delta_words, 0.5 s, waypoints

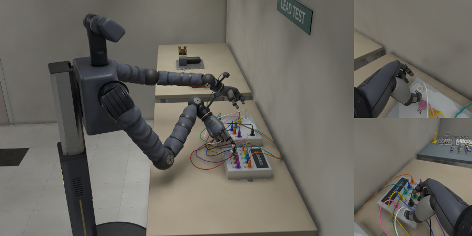R 220 887 1634, 62 78 13, 19 1 -98, 35, tips 15 13 124, 15 82 124, 6 44 74, -10 41 64, -22 39 59. L 316 884 2008, 52 77 -37, -58 -1 -81, 34, tips 15 -13 124, 15 -81 125, 7 -43 74, -10 -41 64, -21 -39 59. Base. Camera 1008, -1 43 90, 100 2 0

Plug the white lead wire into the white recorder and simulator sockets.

R left 1 up 76 near 122 tipaway 2 ccw 29 tipright 3 close 1t500500500i500499501m500500500r500500502l500500500 L left 111 up 75 away 23 tipnear 2 cw 15 tipright 2 open 1t500500500i500501500m500500501r500500501l500500501 B500500500
